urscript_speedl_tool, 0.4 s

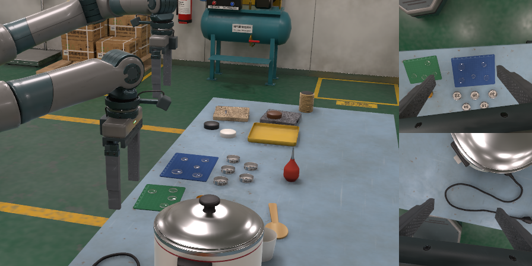R -148 542 1121, 0 100 0, -17 0 -99, 128. L -105 489 1723, 0 100 0, 17 0 99, 128. Camera 757, 1 35 94, 100 -2 0

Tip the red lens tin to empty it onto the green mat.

speedl(in_tool([0.001, 0.001, 0.000, 0.00, 0.00, 0.00]), a=5) # right
rq_move(0) # right
speedl(in_tool([-0.009, -0.015, 0.010, 0.01, 0.11, -0.17]), a=5) # left
rq_move(0) # left
